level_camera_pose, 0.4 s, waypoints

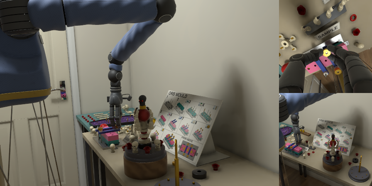R -141 404 1564, -2 100 -3, -16 -3 -99, 10, tips 0 -17 175, 15 14 177, -15 17 178. Base. Camera 505, -1 15 99, 100 5 0
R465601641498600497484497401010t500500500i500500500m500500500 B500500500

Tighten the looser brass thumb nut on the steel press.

R465601641497600499416497446000t500529484i500479490m500474488
